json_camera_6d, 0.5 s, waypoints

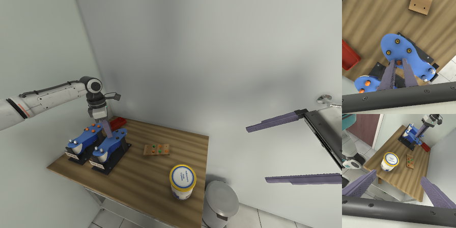R 250 104 326, -74 37 57, 3 -82 58, 128. L -317 100 604, 0 83 55, 45 50 -74, 20. Base. Camera 539, 0 -83 -55
{"right": {"position": [0.250, 0.104, 0.326], "rotation": [-0.677, -0.438, -0.591, 0.027, -0.818, 0.575], "gripper": 0.128}, "left": {"position": [-0.317, 0.100, 0.604], "rotation": [0.894, -0.246, 0.375, 0.449, 0.496, -0.743], "gripper": 0.020}, "base": [0.000, 0.000, 0.000]}

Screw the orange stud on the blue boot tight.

{"right": {"position": [0.250, 0.104, 0.326], "rotation": [-0.677, -0.438, -0.591, 0.027, -0.818, 0.575], "gripper": 0.128}, "left": {"position": [-0.317, 0.100, 0.604], "rotation": [0.929, -0.203, 0.309, 0.369, 0.517, -0.772], "gripper": 0.009}, "base": [0.000, 0.000, 0.000]}
